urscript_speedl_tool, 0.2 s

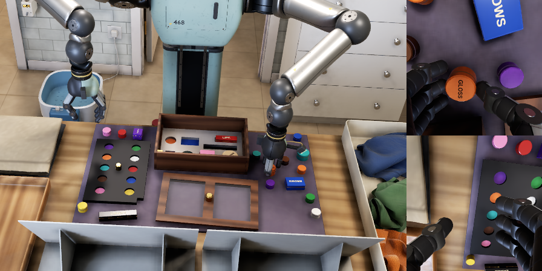R -299 1137 1405, 1 100 0, 98 -1 18, 50, tips 0 -35 145, 23 33 146, 0 33 146, -23 33 146. L 281 1275 1334, 0 100 2, -30 2 -95, 30, tips 0 10 144, 23 -38 147, 0 -39 146, -23 -39 147. Base. Camera 1314, 4 65 76, 100 -6 0

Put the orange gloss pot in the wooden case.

speedl(in_tool([0.000, 0.000, 0.000, 0.00, 0.00, 0.00]), a=5) # right
rq_move(154) # right
set_thumb([0.000, 0.000, 0.000]) # right
set_index([0.000, 0.000, 0.000]) # right
set_middle([0.000, 0.000, 0.000]) # right
set_ring([0.000, 0.000, 0.000]) # right
speedl(in_tool([-0.017, -0.003, -0.143, 0.00, 0.00, 0.00]), a=5) # left
rq_move(223) # left
set_thumb([0.000, 0.000, 0.000]) # left
set_index([0.000, 0.000, 0.000]) # left
set_middle([0.000, 0.000, 0.000]) # left
set_ring([0.000, 0.000, 0.000]) # left
set_base([0.000, 0.000, 0.00])
